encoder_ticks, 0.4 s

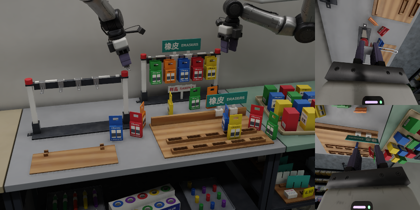R joints 19 25 -55 121 31 -108 60, 322 -90 1157, 0 1 -100, 7 -100 -1, 36. L joints 70 66 -110 101 89 -49 -72, 406 363 1143, -6 -26 -96, -97 24 0, 19. Torso joints 720. Base. Camera -835 868 1583, 80 -42 -43, -46 -89 0
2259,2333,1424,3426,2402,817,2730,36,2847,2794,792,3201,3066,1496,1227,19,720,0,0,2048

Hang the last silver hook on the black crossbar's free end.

2259,2332,1424,3427,2402,816,2730,36,2828,2781,790,3065,3169,1506,1064,10,720,0,0,2048
